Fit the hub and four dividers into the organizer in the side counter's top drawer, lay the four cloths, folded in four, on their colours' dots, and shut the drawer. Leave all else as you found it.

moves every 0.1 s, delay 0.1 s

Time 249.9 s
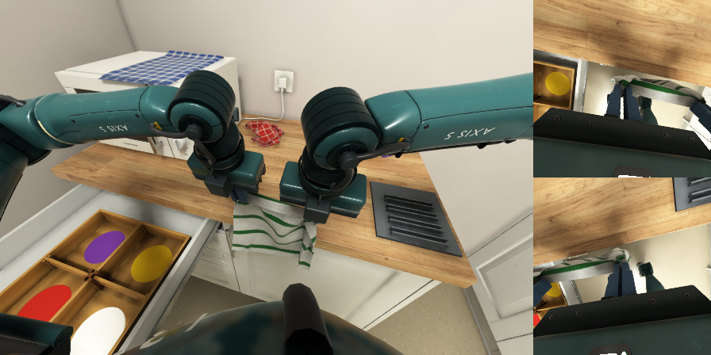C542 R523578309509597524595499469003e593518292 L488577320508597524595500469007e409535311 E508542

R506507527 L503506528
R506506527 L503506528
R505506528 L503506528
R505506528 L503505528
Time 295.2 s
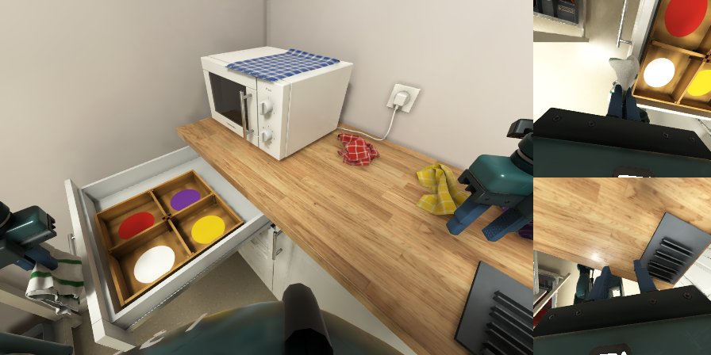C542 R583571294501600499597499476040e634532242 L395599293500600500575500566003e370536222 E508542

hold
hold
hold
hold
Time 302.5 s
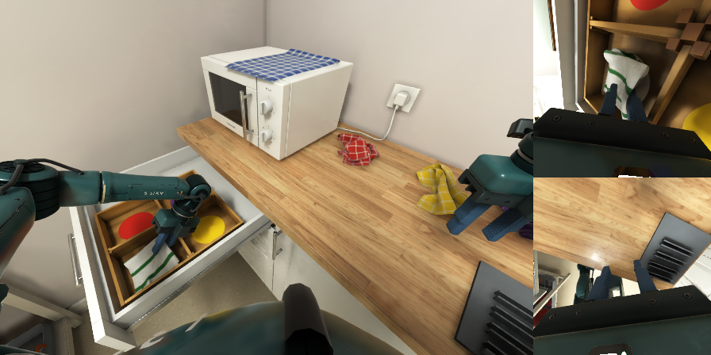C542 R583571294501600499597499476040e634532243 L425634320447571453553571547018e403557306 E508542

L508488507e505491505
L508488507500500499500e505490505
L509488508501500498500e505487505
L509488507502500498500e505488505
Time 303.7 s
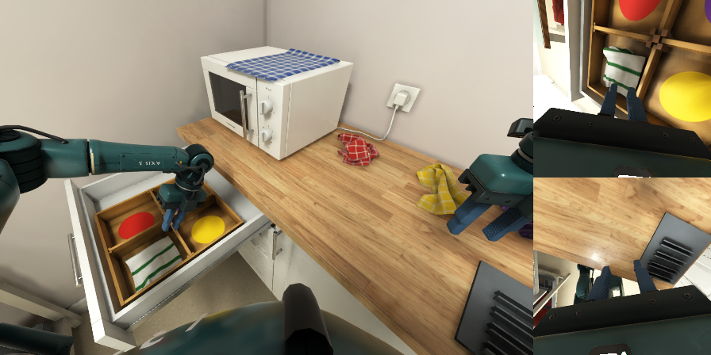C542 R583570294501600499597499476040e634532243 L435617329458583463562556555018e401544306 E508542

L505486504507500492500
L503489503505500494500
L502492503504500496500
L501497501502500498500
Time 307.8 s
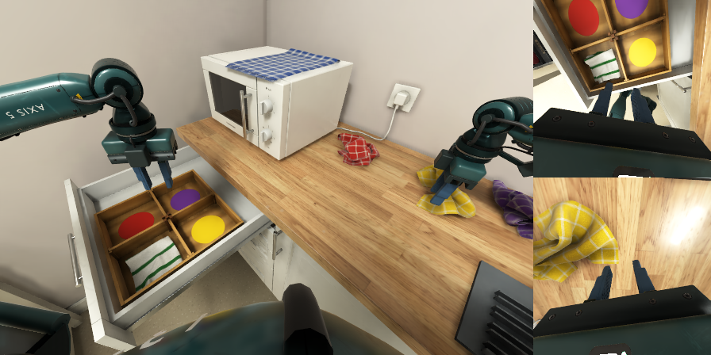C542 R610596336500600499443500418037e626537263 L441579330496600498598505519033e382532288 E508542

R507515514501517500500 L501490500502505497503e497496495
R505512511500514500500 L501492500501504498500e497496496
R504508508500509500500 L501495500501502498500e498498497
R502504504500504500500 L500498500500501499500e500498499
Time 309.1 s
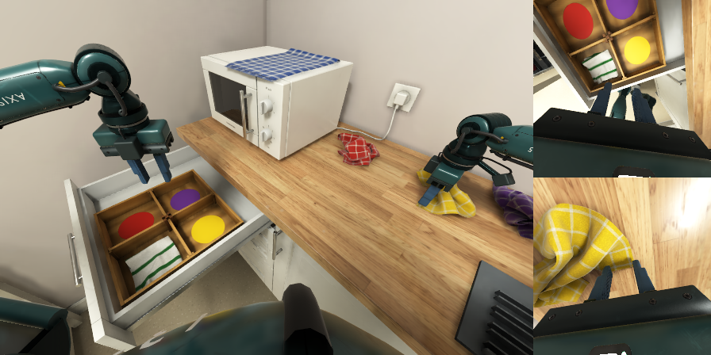C542 R614608343500600500425500434037e622542270 L441575331500600500599500512036e381530286 E508542

R501506500
R500503500501500500497
R500504500500500500496
R500504500500500500509
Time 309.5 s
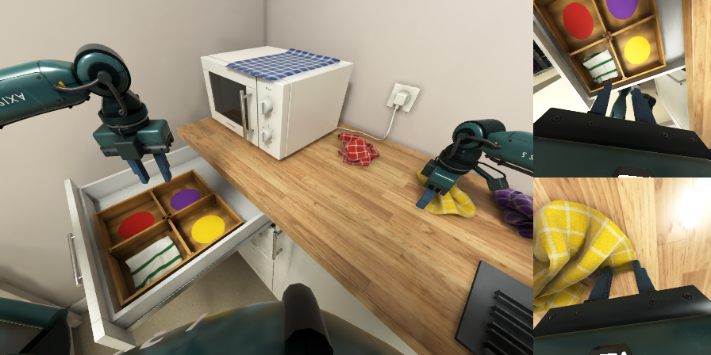C542 R614610343500600500425500434034e623542270 L441575331500600500599500512036e381530286 E508542

R500504499500500500497
R501503499
hold
R501504500
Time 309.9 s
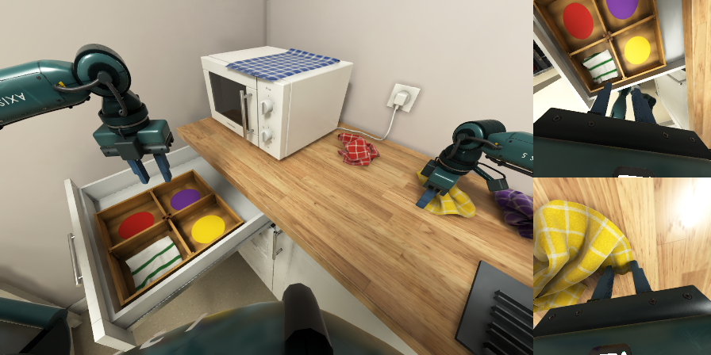C542 R614610343500600501425500434031e623542270 L441575331500600500599500512036e381530286 E508542

R501504500499500500495
hold
hold
hold
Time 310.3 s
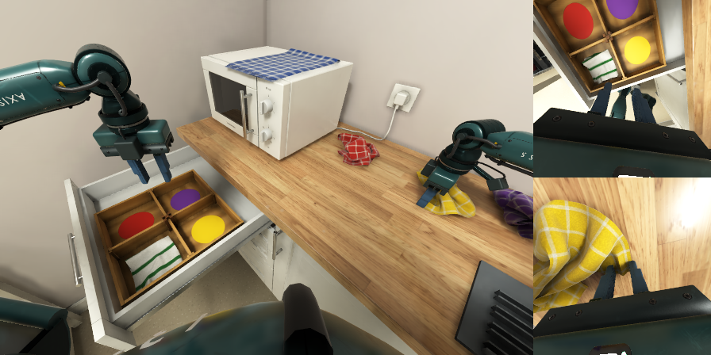C542 R614610343500600500425500434026e623542270 L441575331500600500599500512036e381530286 E508542

R500503499500500500495
hold
R501504499 L501500500
hold
R501504499499500500495
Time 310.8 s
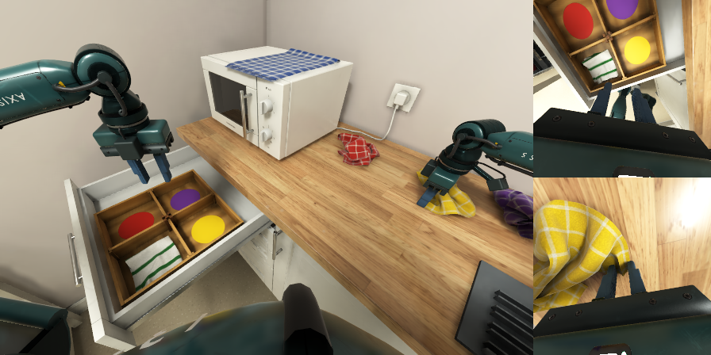C542 R614610343500600500425500434021e623542270 L441575331500600500599500512036e381530286 E508542

hold
hold
R500504499500500500500
R500503499500500500494
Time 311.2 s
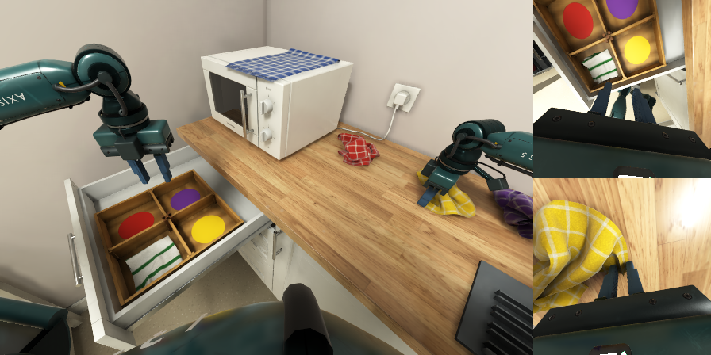C542 R614610343500600500425500434016e623542270 L442575330500600500599500512036e381530286 E508542

hold
R501504500
hold
R501504499500500500495
R501504500500500500495
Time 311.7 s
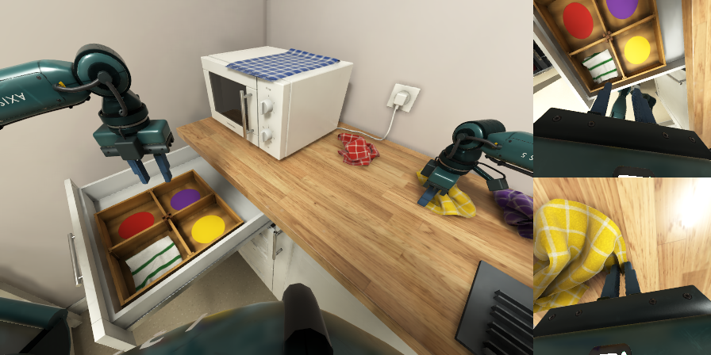C542 R614610343500600500425500434007e623542270 L442575330500600500599500512036e382530286 E508542

hold
hold
R500503499
hold
R501504499
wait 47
R498498497499500500500
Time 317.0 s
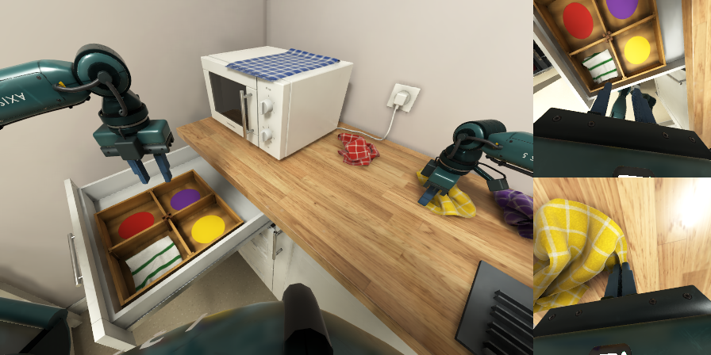C542 R614610343500600501425501434003e623542270 L442575330500600500599500512036e381530286 E508542

R496491495
R493482493499501500500
R489477490
R485484485499499500500
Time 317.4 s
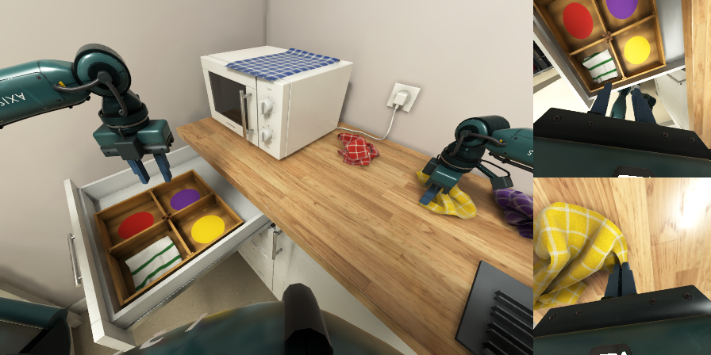C542 R612605341500600499424500435003e624540267 L442575330500600500599500512036e381530286 E508542

R482493481500498500500
R479498479500498500500
R478499479500498501500
R479499479499498501500
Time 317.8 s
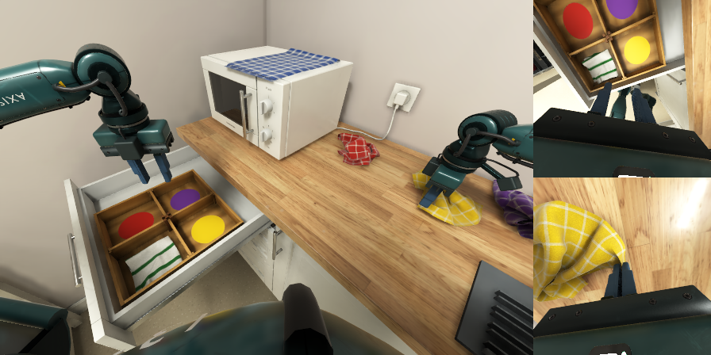C542 R605601334500600500426500433003e627539263 L442575330500600500599500512036e381530286 E508542

R479499479499497500500
R479498479
R479499478500498500500
R480499479500498500500
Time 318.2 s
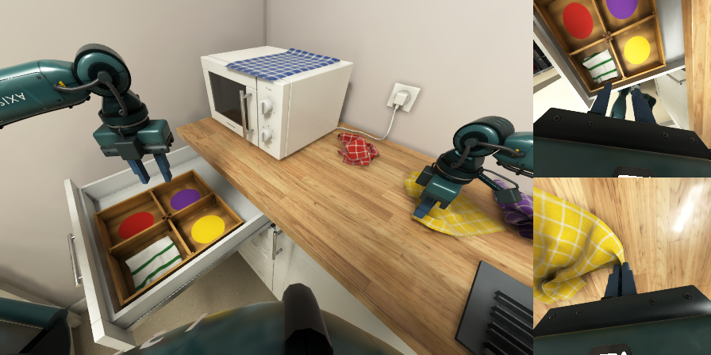C542 R594601324500600499428500431003e629539258 L442575330500600500599500512036e381530286 E508542

R479499479500497501500e502495494
R478499478e502497495
R479499478499498500500e501499497
R479499478499498500500
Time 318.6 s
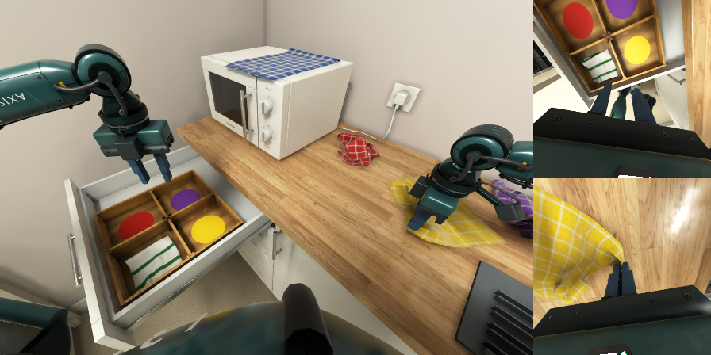C542 R587600316500600500430500428003e630538256 L442575330500600500599500512036e381530286 E508542

R479499479500498500500
R479498479500498500500
R480499480500497500500
R484499484
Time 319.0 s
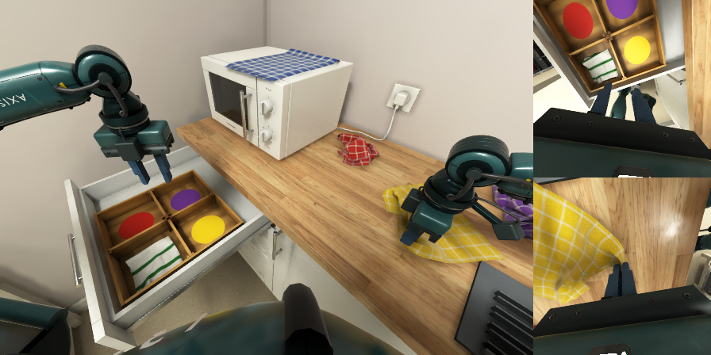C542 R577600306500600500433500426003e630538255 L442575330500600500599500512036e381531286 E508542

R489499488
R494500494
hold
hold
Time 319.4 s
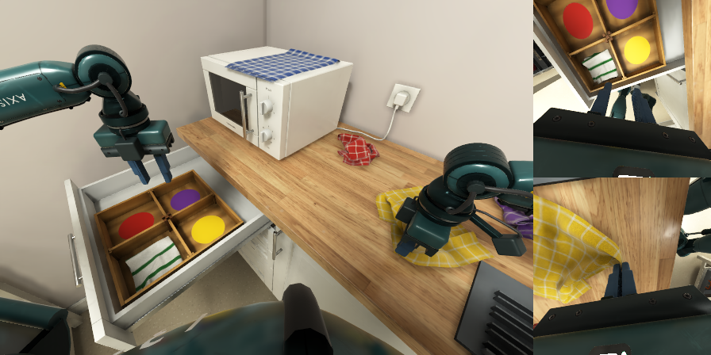C542 R572600302500600500434500425003e630538255 L442575330500600500599500512036e381531286 E508542

R500500500
hold
R500500501499499500500 B500500499
R499500502 B500501497
R499500503500499500500 B499501496
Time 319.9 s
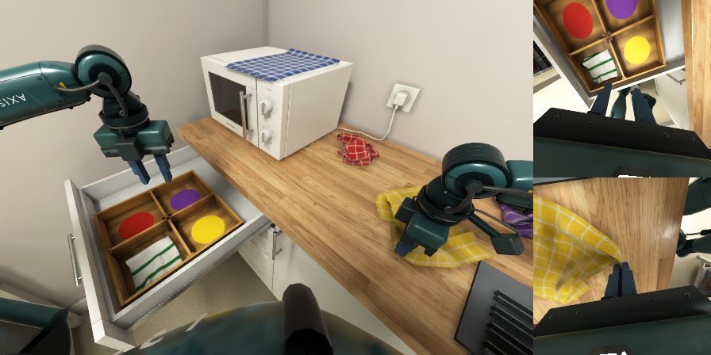C542 R572600302500600499434499425003e630538256 L442575330500600500599500512036e381531286 E508542

R498500503 B499502494
R498500504500498500500 B499502493
R498500505500498500500 B499503491
R497500506500498500500 B499503490
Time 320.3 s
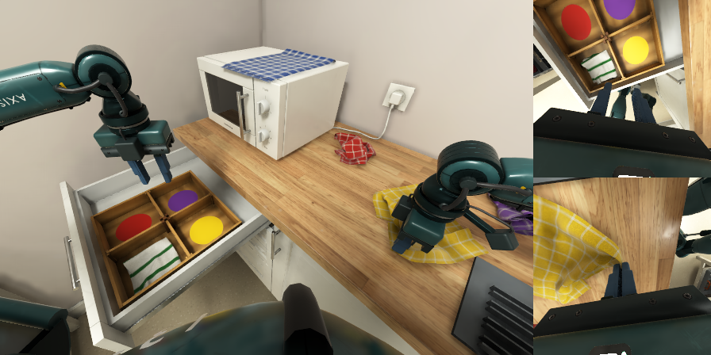C542 R571600304500600499436499423003e629538258 L442575330500600500599500512036e381531286 E508542

R496500507500498500500 B499504488
R496500508500497500500 B498504486
R496500509500497500500 B498504485
R495500509500497500500 B498505484
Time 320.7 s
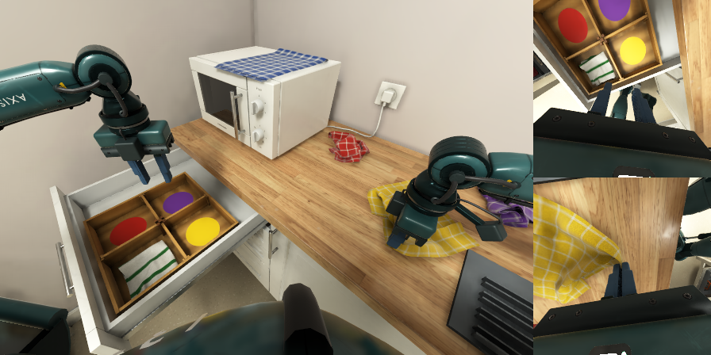C542 R570600307500600499439499421003e628538261 L442575330500600500599500512036e381531285 E508542

R495500509500496500500 B498505482
R494500510500496500500 B498506481
R494500511501496501500 B498506480
R493500512501496501500 B498506479
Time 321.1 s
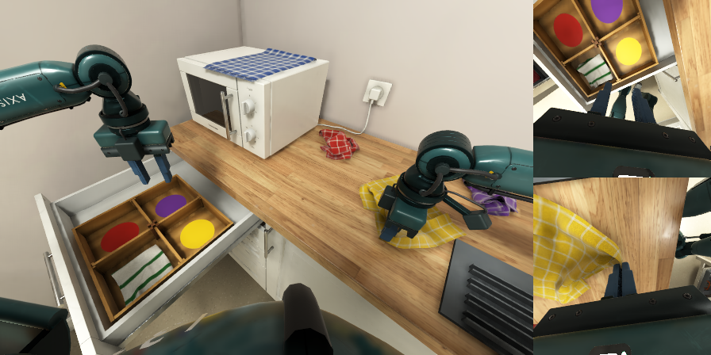C542 R568600311500600499443499418003e626538265 L442575330500600500599500512036e381531285 E508542

R492500512500496500500 B498506478
R492500512500495500500 B497506478
R492500512500495500500e492497512 B497507477
R492499512500495500500e490495513 B497507476
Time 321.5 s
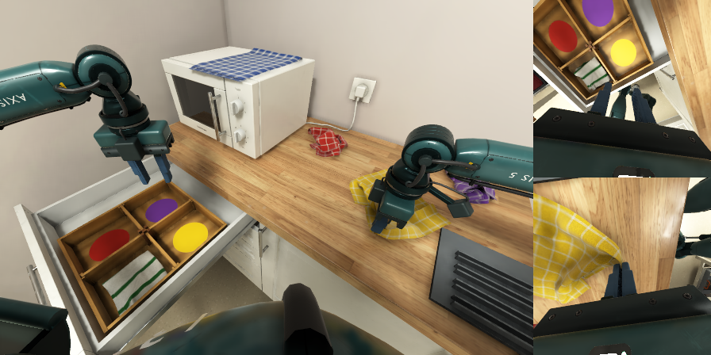C542 R565600316500600499449499414003e623538270 L442575330500600500599500512036e381531285 E508542

R491499513500495500500 B497507475
R490500513500495500500 B497507475
R491499512501495500500 B498508475
R490501512500495500500 B498508475
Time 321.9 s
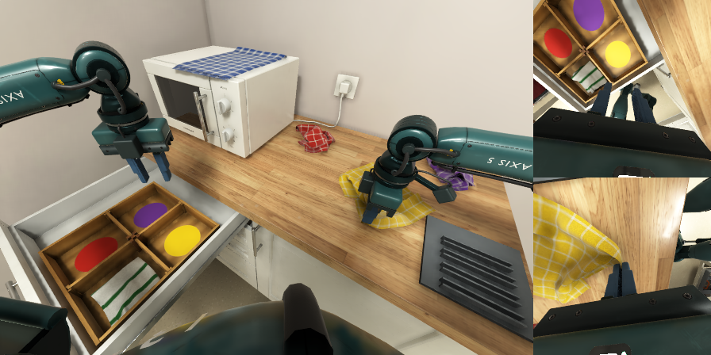C542 R561599322500600499455499411003e619536276 L441574330500600500599500512036e381530285 E508542

R490501512500495500500 B497507476
R490500512500495500500 B497507475
R490499512501496500500 B497507475
R489500511500496500500 B497507476
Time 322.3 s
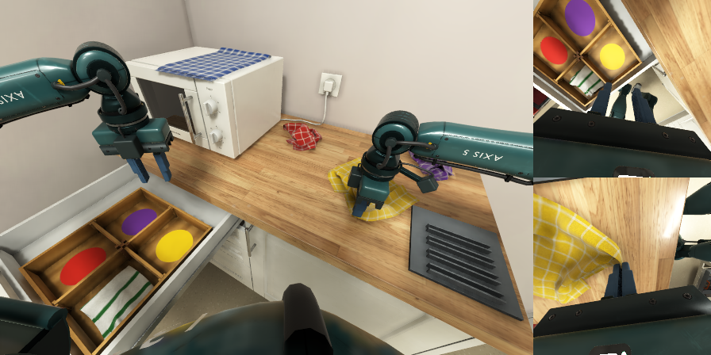C542 R556599327500600499462499407003e613536281 L442574330500600500599500512036e381530286 E508542

R489500511500495500500 B497507476
R490500510500495500500 B498507476
R490500510500495500500 B498507477
R490501510500495500500 B497506478
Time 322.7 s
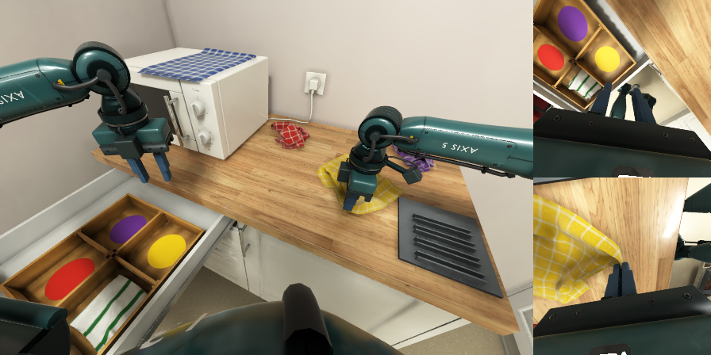C542 R551599332500600499469499405003e609537285 L442574330500600500599500512036e381530286 E508542

R490500509501496500500 B497506479
R490500508501497500500 B498506480
R491500508500496500500 B498506481
R491500508500496500500 B498505482
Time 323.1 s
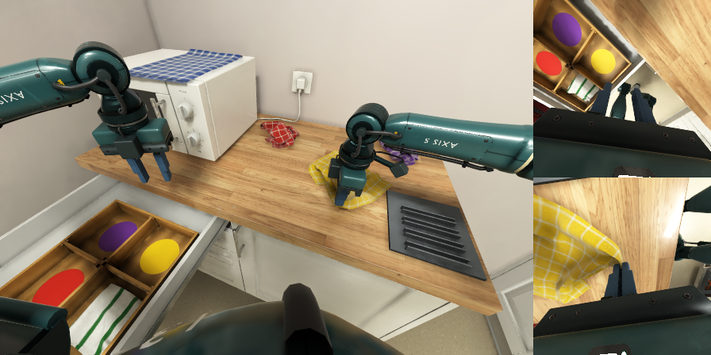C542 R548599335501600500474500404003e606537289 L442574330500600500599500512036e381530285 E508542

R492500506500497500500 B498505483
R493500505500497500500 B498504485
R493500505500497500500 B498504486
R494500505 B499504488
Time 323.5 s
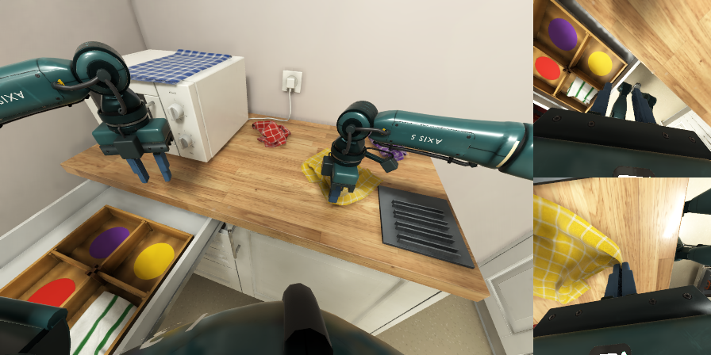C542 R544599338501600499479499402003e602537291 L442574330500600500599500512036e381530286 E508542

R495500504500498500500 B499503489
R495500504 B499503491
R496500503500498500500 B499502492
R497499502 B499502494
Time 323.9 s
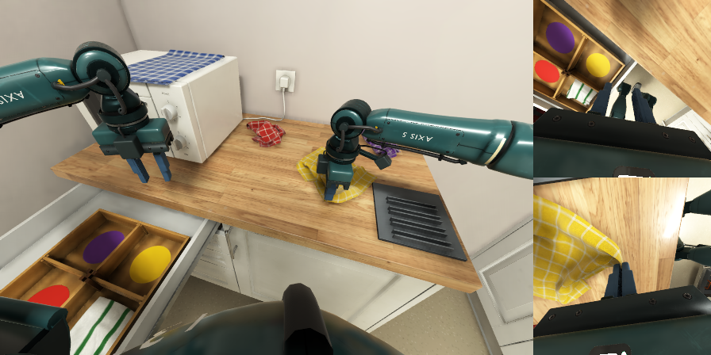C542 R542599340501600499482499402003e599537292 L442574330500600500599500512036e381530286 E508542

R498500501 B500501496
R499500501 B500501498
hold
hold
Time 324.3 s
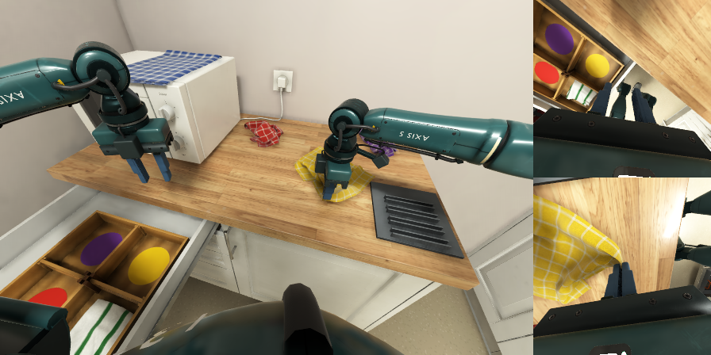C542 R542599340501600499482499402003e599537293 L442574330500600500599500512036e381530286 E508542

hold
hold
R504499497500496500500 L509501503
R508498494500492500500 L518502506
R513497491500488500500 L528503509
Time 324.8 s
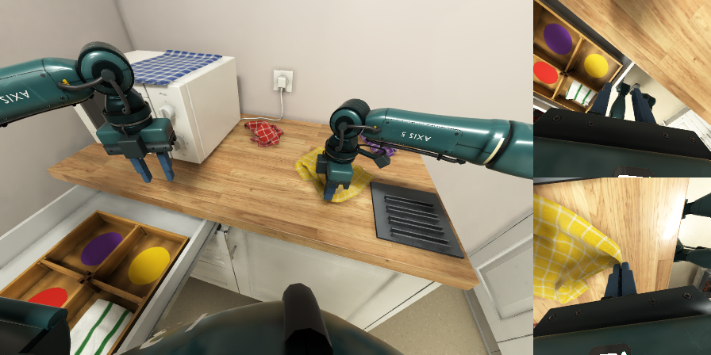C542 R543598339501600499486499401003e599537292 L444574331500600500599500512036e382530287 E508542

R516497489500485500500 L535504511
R517496488500483501500 L539504512
R517496488500483501500 L538504512
R517496487500483500500 L538504512
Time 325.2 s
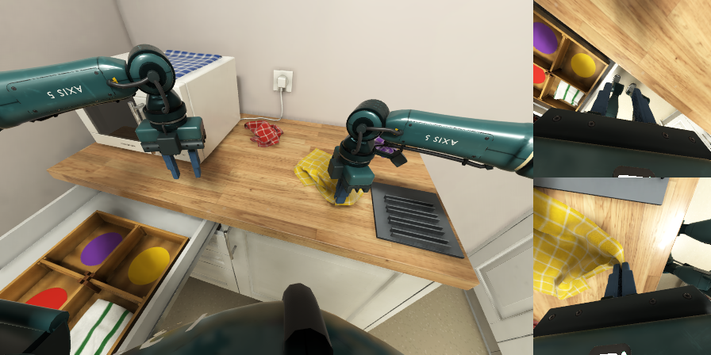C542 R550597334500600500511500401003e607537286 L461576336500600499599501512036e395528300 E508542

R516496487500484500500 L538504512e530494522
R515496487500484500500 L538504513
R513497488500484500500 L537504512
R510498488500483500500 L538505512
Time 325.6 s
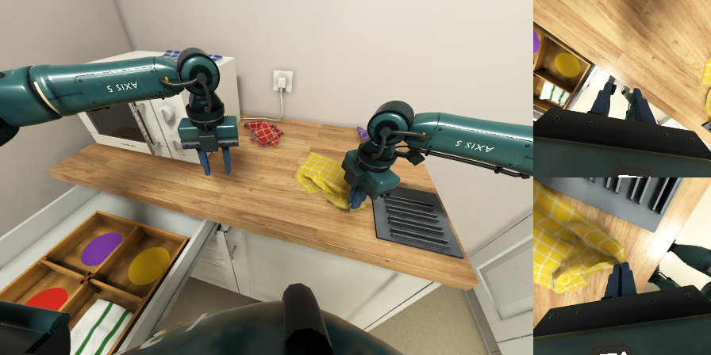C542 R556595328500600500535500406003e614536281 L477578341499600499599501512036e408527310 E508542

R509499488499483500500 L538505513
R508499488499483500500 L538506514
R508499488500484500500 L536508514
R508499488500484500500 L535510515
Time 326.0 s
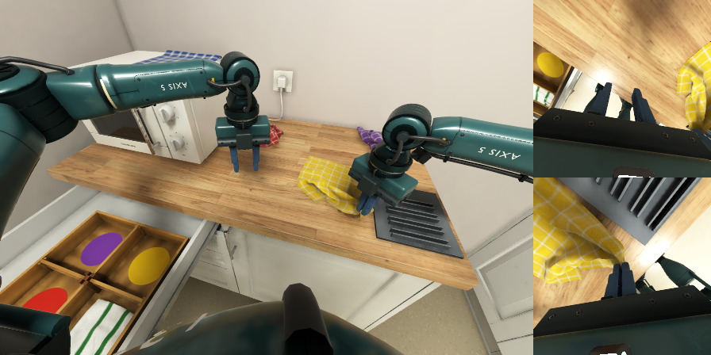C542 R560595323500600500557500418003e618536276 L493581347499600499599501512036e424528316 E508542

R508499488500484500500 L535511515501501499500
R508499488500484500500 L535510515
R508499489500484500500 L533510515
R506499491499487500500 L528508513500501500500
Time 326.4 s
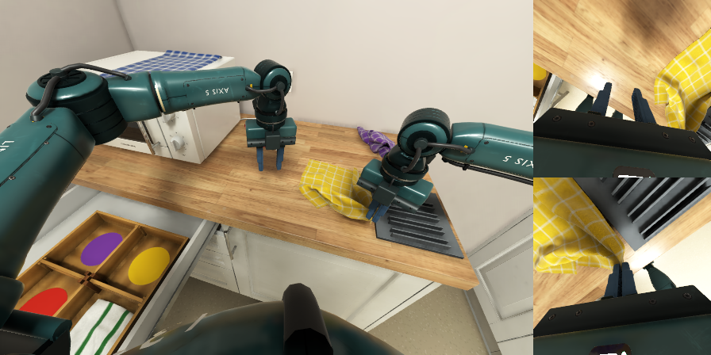C542 R563594319500600500573500431003e621537272 L506585353500600500599500512036e436530319 E508542

R504499493499491500500 L519506509
L509503504
hold
R500500500
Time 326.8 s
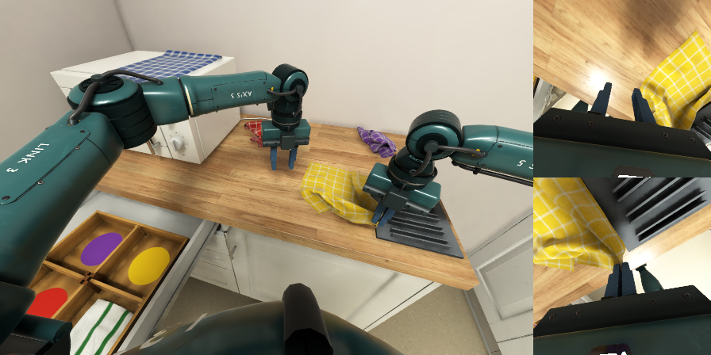C542 R564594316500600500580500440003e623537270 L513587356500600499599500511036e446532320 E508542

hold
R500500500501499500500 L501500500
R500500500503499503500 L504502497500498500500
R501500499504499507500 L509504494500497500497
R501500499507498510500 L514506490500496500500
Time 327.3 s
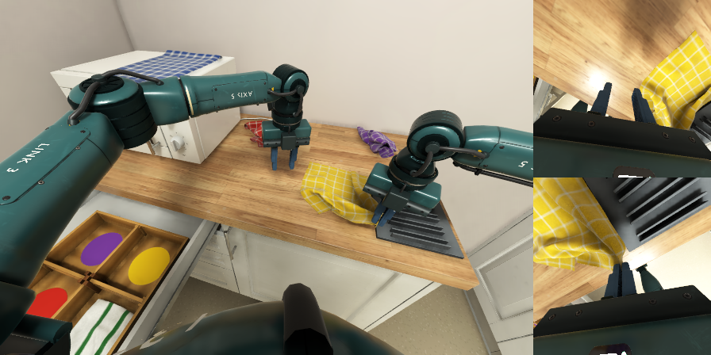C542 R564594316498600501580502440003e623537269 L513587355500600500599500512036e447532320 E508542

R501500499509498513500 L517507488500495500500
R500499498509498514500 L519508486500494500500
R500499498509498515500 L519508486501493500500
R500499499510498515500 L518508486500494500500e514500499
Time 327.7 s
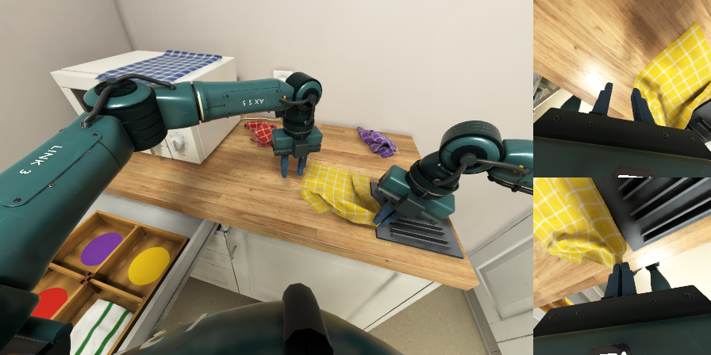C542 R565594316481597512580523444003e629540258 L520590351500600500598500519033e451533320 E508542

R501499498509498514500 L518508487500494500497
R501498498509497514500 L519508486500494500500
R501498499509498514500 L518509486500494500500
R500499499508498511500 L518510488500494499500
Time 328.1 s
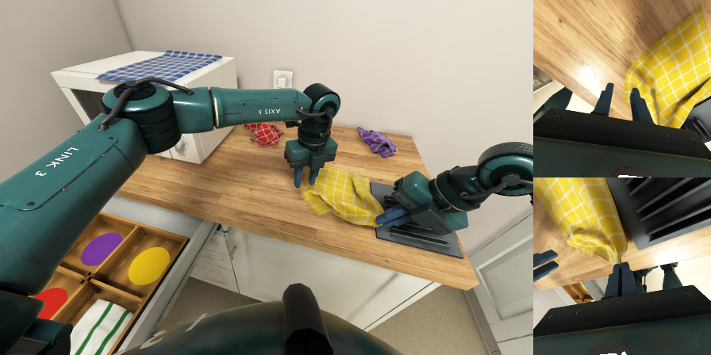C542 R565594315461589524574546452003e634543244 L528593345500600500596500528030e457534319 E508542

R500499499505499507500 L518511490500494499500
R500499499503499504500 L518513491500494500500
L517513491500495500500
L514511492500496500500
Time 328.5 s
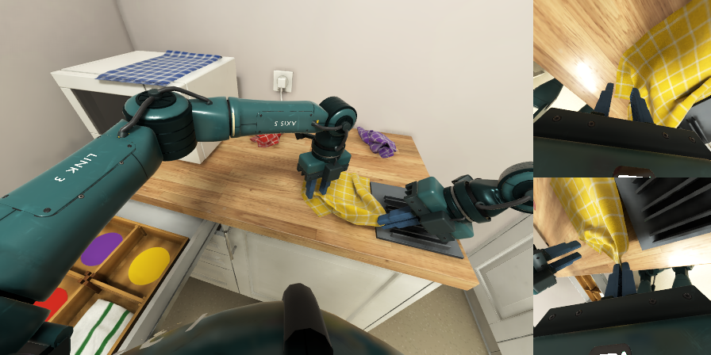C542 R565593315450581531569558457003e635543237 L535598340500600500593500537030e464536318 E508542

L510507495500497500500
L505503497500498500500
hold
L500500500
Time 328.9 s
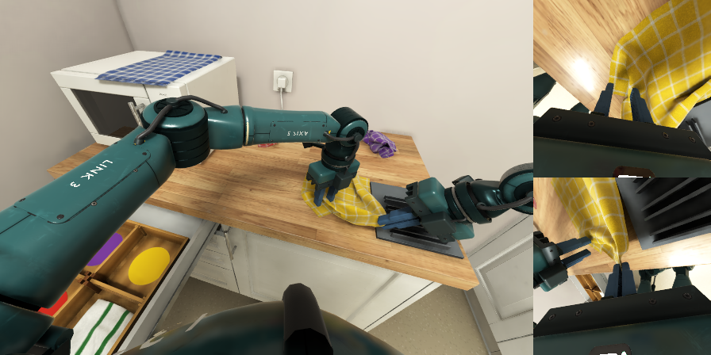C542 R565593315450581531569559458003e635543236 L540601337500600500591501541030e468538317 E508542

hold
L499501499500500500496
L495504491
L491507485
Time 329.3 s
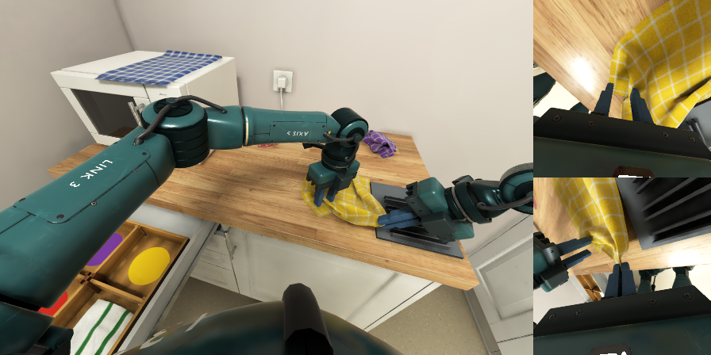C542 R565593315450581531569559458003e635543236 L540602337500600500591500541027e468538317 E508542

L494511489
L499515496
L503514500
L503510501
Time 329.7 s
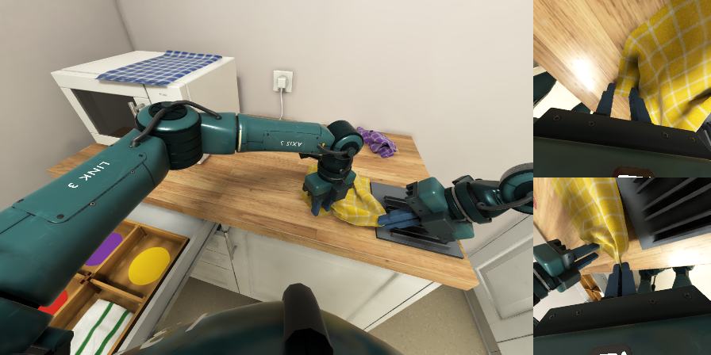C542 R565593315450581531569559458003e635543236 L538607333500600500591500541026e465541317 E508542

L502506500
L501505500
hold
L500504500500500500500
hold
